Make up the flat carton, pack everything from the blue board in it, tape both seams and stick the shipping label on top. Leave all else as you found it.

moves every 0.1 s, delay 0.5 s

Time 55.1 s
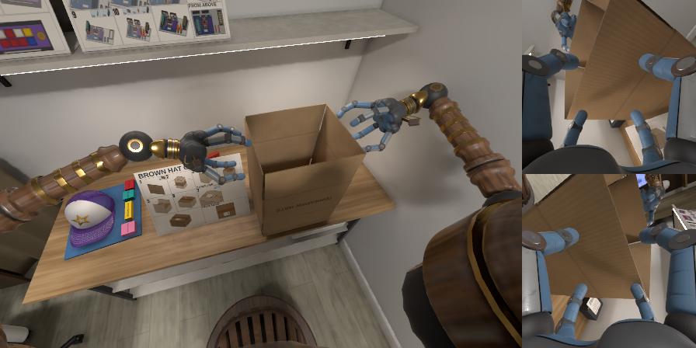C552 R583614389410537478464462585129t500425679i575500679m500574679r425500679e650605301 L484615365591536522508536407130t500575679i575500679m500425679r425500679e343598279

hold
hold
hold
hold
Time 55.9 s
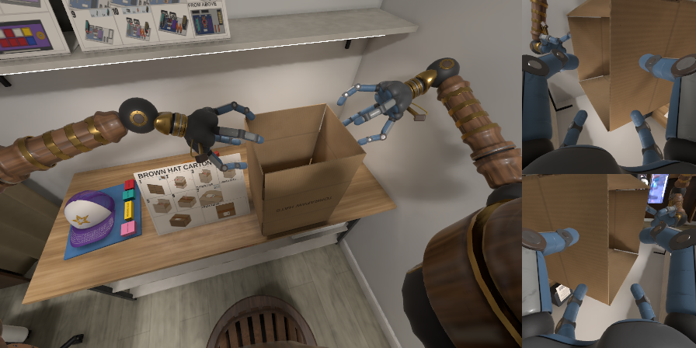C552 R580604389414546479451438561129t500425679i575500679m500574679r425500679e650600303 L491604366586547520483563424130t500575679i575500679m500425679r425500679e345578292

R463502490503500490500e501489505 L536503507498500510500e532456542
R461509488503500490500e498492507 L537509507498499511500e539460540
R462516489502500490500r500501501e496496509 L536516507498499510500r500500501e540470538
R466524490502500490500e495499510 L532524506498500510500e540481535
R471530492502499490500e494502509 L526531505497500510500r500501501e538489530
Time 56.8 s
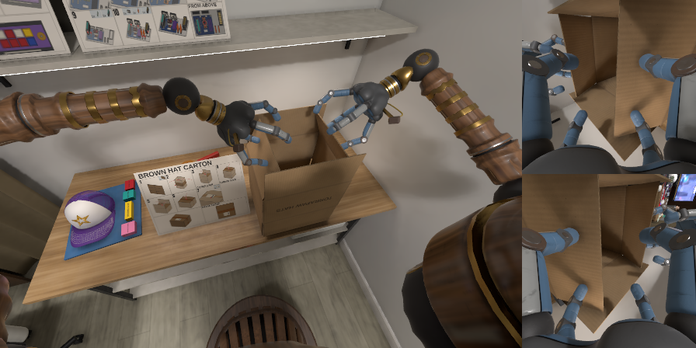C552 R559608384425565483440446559129t500425679i575500679m500574679r426501678e651596305 L512609371574565517471554421130t500575679i575500679m500425679r425499678e365555315

R502533499503500488500t500496501e497497506 L495535498498499512500r496502500
R504525500503500491500r497497500e498497504 L493526498498499510500t500504500
R504513500502500495500t500494500e499499502 L494515497499500506500r496502500
R502504499t500494500r497498500 Lt500505500
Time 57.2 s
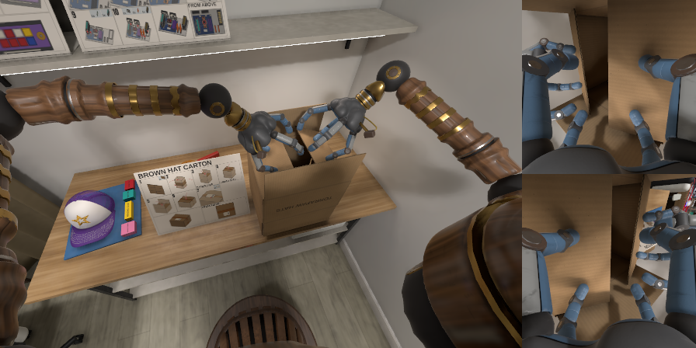C552 R550623382436576485432453556127t500427679i575500679m500574679r427502679e650596307 L521623373564576514463546419128t500573679i575500679m500425679r427499679e380551326

Rt500494500 Lr496502499
Rt500494500 Lt500505500
R502498499t500493500 L496500498t500506500r495502499
R504489500503497499500 L495494498501502501500
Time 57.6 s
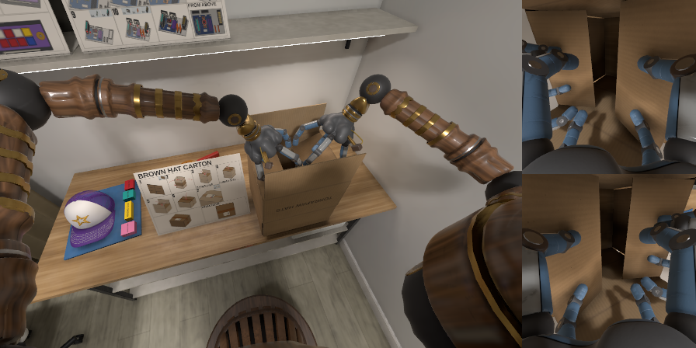C552 R551638382449585488425463555126t500429679i575500679m500574679r426500679e649595308 L520638373550586511457536417127t500572679i575500679m500425679r427500679e389549331

R506477500508493498500t500493500r497500500 L494486497503505503500
R508463500512488498500r500501500 L493476497504508505500t500505500r499500500
R510452501515484497500r502502500e506472503 L492469496506510506500r502498500
R510445502517482496500t500499500r502501500e506465504 L491463496506512506500r503498500
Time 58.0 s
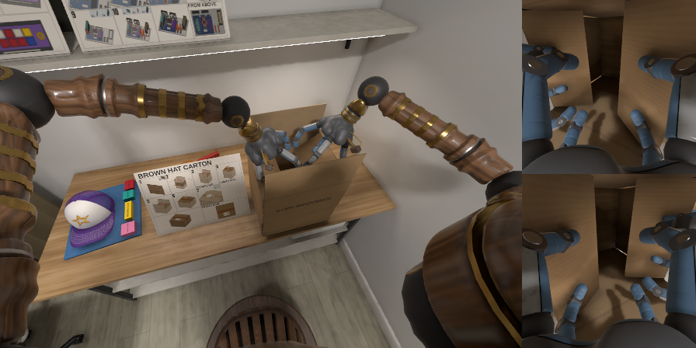C552 R551639382451586489424464554127t500427679i575500679m500574679r426499679e649595308 L520639373549587511456535418128t500573679i575500679m500425679r426500679e391548331

R509443503518481495500t500504500e503467505 L490458496507514507500t500501500
R502449506519479493500e499469509 L490455496507515508500t500497500
R494458510519477492500t500504500e494471515 L492455494506516508500t500496500
R484472515519476491500t500502500 L495459489506517509500e505491499
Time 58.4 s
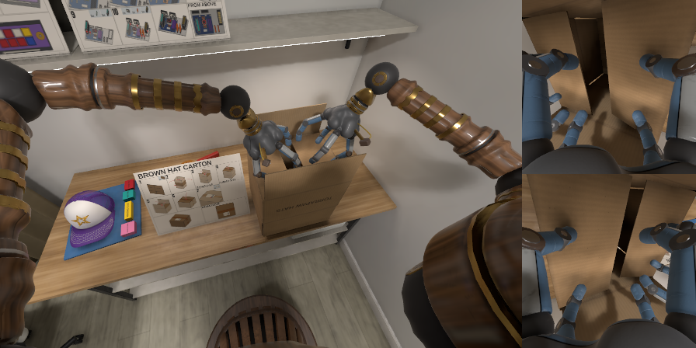C552 R554627382454589494417460538134t500421679i575500679m500574679r423499679e651591308 L518631372545588511447537423131t500576679i575500679m500425679r422502678e390544330

R475484520518477490500 L498463483507519510500e507497502
R469492523517477489500 L503473476507520511500e511502506
R467495523517477488500 L508482469507521511500e518501509
R467496522517477487500 L513490462506521511500e522496509
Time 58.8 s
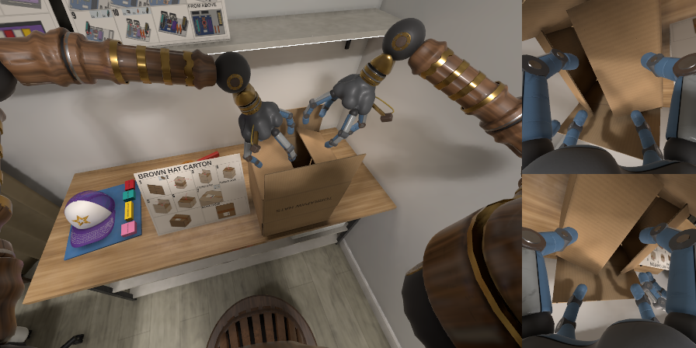C552 R557605386463593507407463499131t500424679i575500679m500574679r425500679e653576310 L514613371538592512429538441132t500577679i575500679m500425679r425500678e390532327

R468496522516477486500 L516496457505521511500e526504513
R467497522515477485500 L517499455504521511500e530506514
R467503523514478485500 L516500456503521511500e534497511
R473520522511483487500 L516500457503521511500e536501512
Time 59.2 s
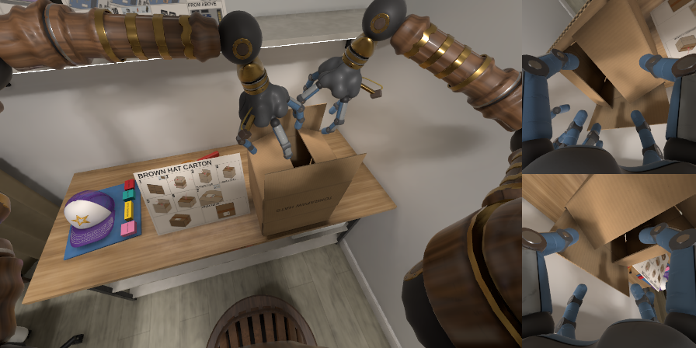C552 R547598396473594520411484457129t500425679i575500679m500574679r425500679e646566321 L514599363528595513410530469130t500575679i575500679m500425679r425500678e392528327

R480538519508489491500 L517500457502521511500e539509514
R489544514505495496500 L517500457501521511500
R496541508502499499500 L518501458501520511500
R499534502501500500500e499521501 L517508462500519510500
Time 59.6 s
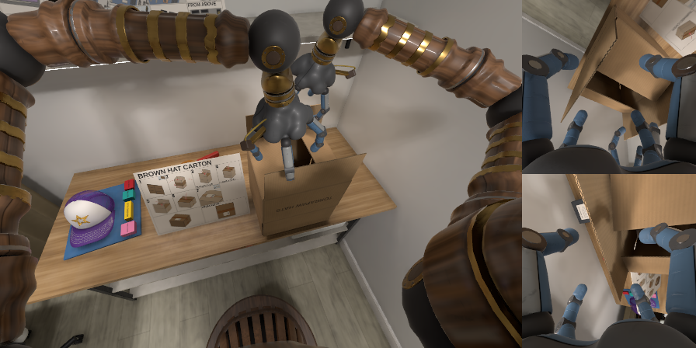C552 R533597407484593534432515428129t500425679i575500679m500574679r425500679e634557333 L520597345516598514401516502130t500575679i575500679m500425679r425500678e403528331

R499528500e500517500 L516517470500516508500
R498526499e498516501 L511524485500510505500
R497525499m500501500e499517500 L506528498
R498523500e500516499 L503524504
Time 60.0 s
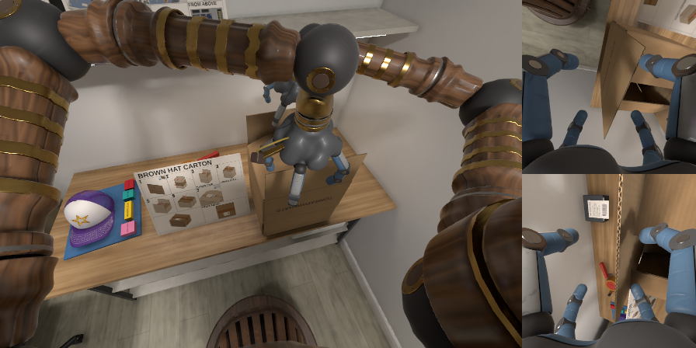C552 R526612415490591540447529421129t500425679i575500679m500574679r425500679e626560340 L527598326504599514406499534130t500575679i575500679m500425679r425500678e420527335

R499520499e500512499 L502517503
R500512498 L501508500
hold
Rm499502500
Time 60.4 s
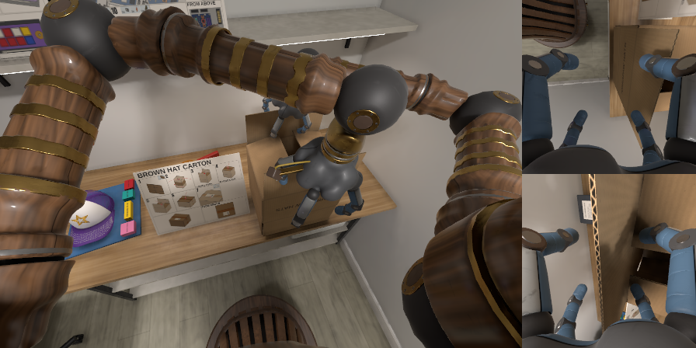C552 R525625417490591540447529421129t500425679i575500679m500574679r425500679e625567341 L533606317496599515416489552130t500575679i575500679m500425679r425500678e436528338

Rm500502500
L498499501
L496497511
Rm501502500 L494496521
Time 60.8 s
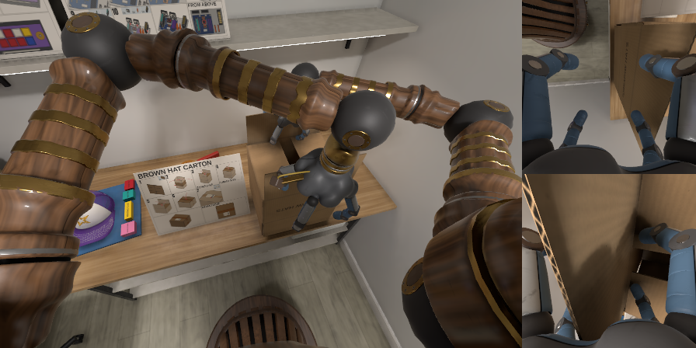C552 R526632416490591540446529421129t500425679i574500679m500574679r425500679e625572340 L534613318496599514415489552130t500575679i575500679m500425679r425500678e438533339

Ri501501500m501503500 L491504529e484507501
L490515532e484511502
L491526528500500500500r500501501e488518504
Ri502501500m501502501 L494534521e493523505
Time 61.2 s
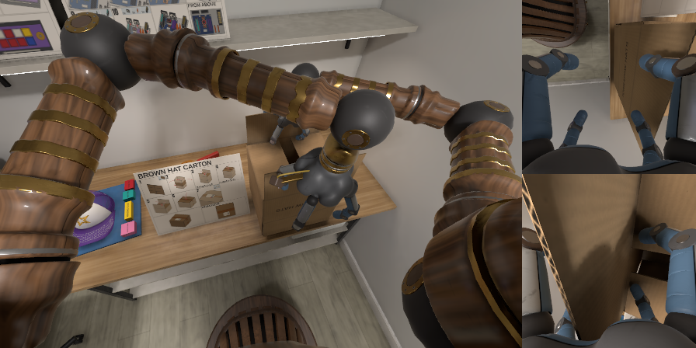C552 R526632416490591540446529421129t500425679i574500679m499574679r425500679e625572340 L534613319497599514415489552130t500575679i575500679m500425679r425500678e438533339

L496539513e497525505
R500498498 L497541507e500523504
R500492497 L498536503
R500485494 L498528502t500502500r498502500
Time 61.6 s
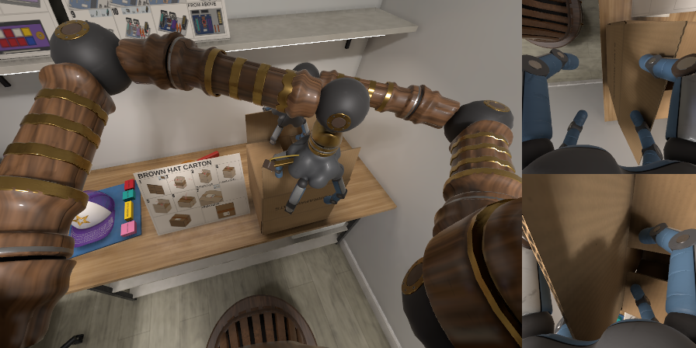C552 R526632417490591540446529421130t500425679i574500679m500575679r425500679e625572341 L531616332497599514415490552130t500575679i575500679m500425679r426499678e432536339

R501473491500500500500i500499500m501499500r501501500 L498515501r497503500
R504464487i499499500m500499499 L498504499r497504500
R506467477498500500500e509481494
R508477466496500499500m499499500e511484491 Lr497503499e499500500
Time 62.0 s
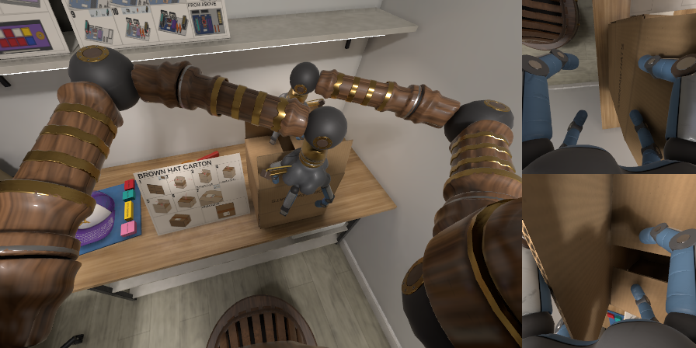C552 R526631417490591540446529421131t500425679i575500679m500576679r425500679e625572341 L530633337496599514416489553129t500574679i575500679m500425679r427498679e431545341

R509488459495500498500e511491491 Lr494505499
R509500455494499498500t500505500e511497490 Lr491507499
R508512452492499498500t500511501r506508500 Lt500501500r489508499
R507525449489499497500t500518501r510515501 Lr484510499
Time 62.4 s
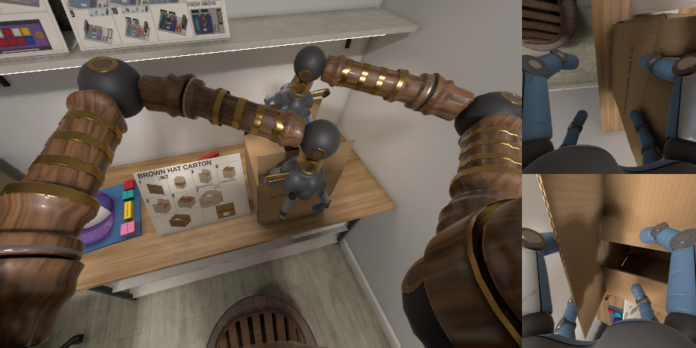C552 R527620412490591539446528421131t500424679i575500679m501575679r425500679e627566339 L530639337497599514416490553130t500575679i575500679m500425679r427499679e431550342

R499500500500500500500t500525502r513523503 L499500500500500500500t500504500r478515498e499501500
Rt500532503r517532504 Lr471521498
Rt500525501r514523501 Lt500507500r474516496
Rr514517500 Lr477515497
